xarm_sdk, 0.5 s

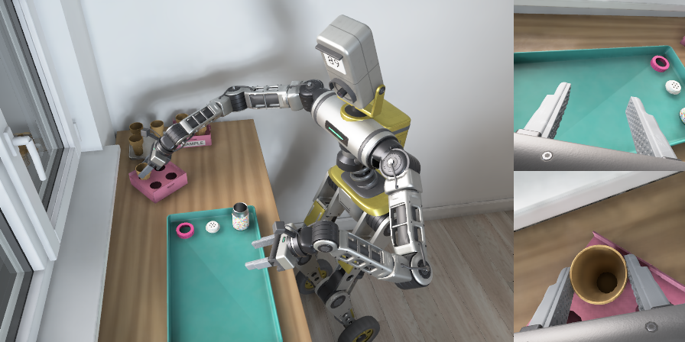R 646 -411 72, 60 -30 -74, -45 -89 0, 53. L 534 239 222, 62 -55 -56, -66 -75 0, 60. Base. Camera 881 898 1147, -36 -67 -65, -88 48 0
right.set_servo_cartesian([646.2, -410.7, 72.4, -180.0, -42.1, -26.7])
right.set_gripper_position(410)
left.set_servo_cartesian([534.4, 239.3, 222.0, 179.6, -56.2, -41.3])
left.set_gripper_position(464)
base.move(0.0, 0.0, 0.0)

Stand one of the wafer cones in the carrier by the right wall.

right.set_servo_cartesian([645.7, -410.4, 73.8, -180.0, -42.1, -26.7])
right.set_gripper_position(503)
left.set_servo_cartesian([534.6, 239.0, 222.0, 179.7, -56.1, -41.3])
base.move(-0.3, 0.0, 0.0)
